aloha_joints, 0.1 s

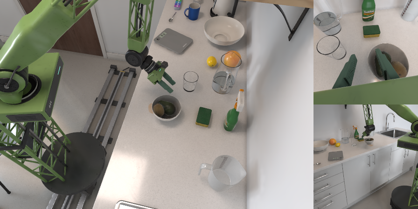R joints -14 50 139 -143 57 -8, 740 47 126, 68 -35 -65, -29 -94 19, 52. Torso joints 868. Base. Camera 628 -647 1001, 2 56 -83, 100 -6 -1
[-0.247, 0.877, 2.426, -2.499, 0.994, -0.131, 0.50, 0.868, 0.000, 0.000, 0.000]

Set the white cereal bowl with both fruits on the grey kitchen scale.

[-0.257, 0.893, 2.410, -2.502, 1.002, -0.153, 0.47, 0.868, 0.000, 0.000, 0.000]
